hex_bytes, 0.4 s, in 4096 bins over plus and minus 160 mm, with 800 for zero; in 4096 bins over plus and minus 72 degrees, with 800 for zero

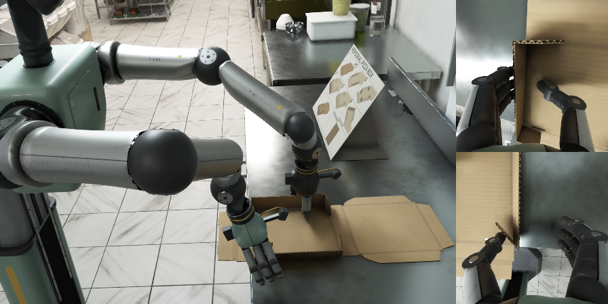R 41 770 807, 32 95 3, 11 0 -99, 91, tips 0 -56 145, 23 53 147, 0 53 147, -23 53 146. L 164 791 1038, 1 97 23, 1 23 -97, 26, tips 0 17 141, 23 -27 147, 0 -27 147, -23 -27 147. Base. Camera 812, -3 50 86, 100 6 0

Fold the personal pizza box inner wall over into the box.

5DA6F86ED7E08A06F448B8008008008008008008008008008008008008007FF81B800800800C19800800800800800800800800800800800800800800800
